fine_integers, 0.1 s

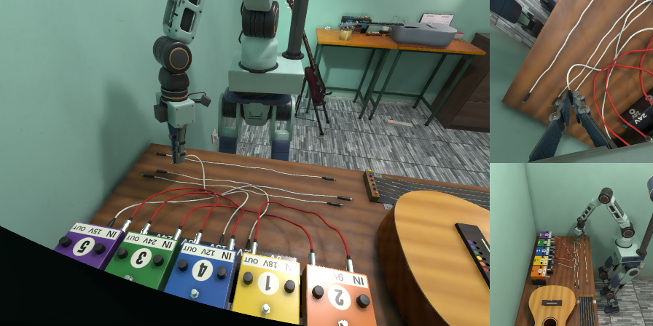R 418 -213 92, 11 -11 -99, 68 73 0, 9. Base. Camera 908 25 545, -72 -6 -69, -9 100 1
41846,-21255,9162,10919,27924,-892,903,0,0,0

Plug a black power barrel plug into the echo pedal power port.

41956,-16392,10770,7307,29085,-531,0,18,0,-1
